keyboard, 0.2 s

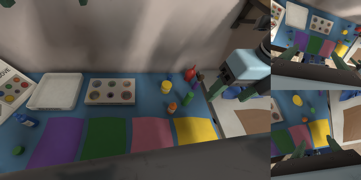R 222 246 147, 0 100 2, 100 0 -1, 70. L -147 71 230, 0 100 0, 100 0 7, 110. Base. Head -8 56. Camera 478, 0 83 56, 100 0 0

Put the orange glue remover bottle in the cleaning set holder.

B 0 0 -2.0
